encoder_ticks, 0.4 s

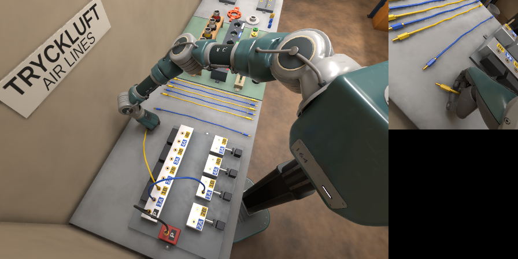R joints 43 56 -78 53 -93 71 21, 407 -500 4, 26 -23 -94, -87 37 -33, 7, tips 18 31 106, 18 63 108, 6 44 74, -10 40 66, -21 39 59. Torso joints 908. Base. Camera 366 25 821, -18 -45 -88, -94 35 2
2534,2685,1159,2648,991,2853,2288,7,18,31,106,18,63,108,6,44,74,-10,40,66,-21,39,59,908,0,0,2048

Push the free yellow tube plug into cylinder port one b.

2532,2683,1159,2643,992,2850,2285,1,18,35,106,19,57,108,6,44,73,-10,40,66,-21,39,59,907,0,0,2048
